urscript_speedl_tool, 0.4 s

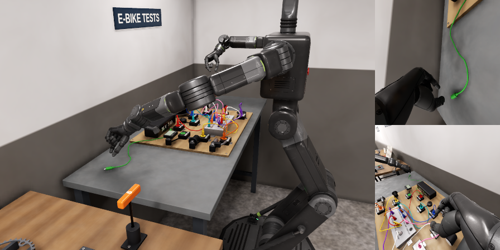R 147 308 1768, 8 82 -57, -99 0 -15, 10, tips 15 29 124, 15 65 125, 6 43 74, -10 40 66, -21 39 59. L -326 526 1097, -49 82 -30, 52 0 -86, 10, tips 15 -29 125, 15 -64 126, 6 -44 74, -10 -40 66, -21 -39 60. Base. Camera 1421, -1 35 94, 100 2 0

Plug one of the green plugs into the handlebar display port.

speedl(in_tool([0.001, 0.000, 0.000, 0.00, 0.00, 0.00]), a=5) # right
rq_move(228) # right
set_thumb([0.000, 0.000, 0.000]) # right
set_index([0.000, 0.000, 0.000]) # right
set_middle([0.000, 0.000, 0.000]) # right
set_ring([0.000, 0.000, 0.000]) # right
set_little([0.000, 0.000, 0.000]) # right
speedl(in_tool([0.000, 0.019, 0.046, 0.16, -0.13, 0.21]), a=5) # left
rq_move(227) # left
set_thumb([0.000, 0.000, 0.000]) # left
set_index([0.000, 0.000, 0.000]) # left
set_middle([0.000, 0.000, 0.000]) # left
set_ring([0.000, 0.000, 0.000]) # left
set_little([0.000, 0.000, 0.000]) # left
set_base([0.000, 0.000, 0.000])
